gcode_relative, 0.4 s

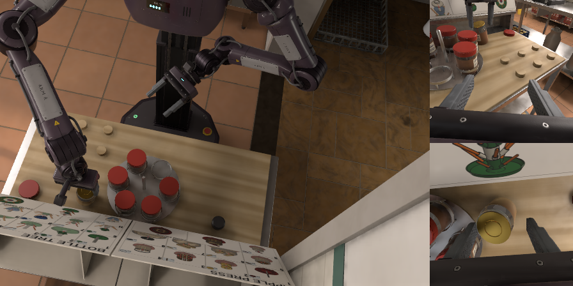R 568 -160 977, 0 1 -100, -1 -100 -1, 72. L 250 -3 1011, 71 -61 -34, -65 -76 0, 79. Base. Camera 948 139 2227, -44 4 -90, -16 98 13

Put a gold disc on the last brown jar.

T1 G91 G1 X-0.2 Y1.8 Z-35.2 A0.0 B0.0 C0.0 S71.9
T2 G91 G1 X-0.9 Y2.0 Z0.3
M100 (base) -0.3 0.5 0.1
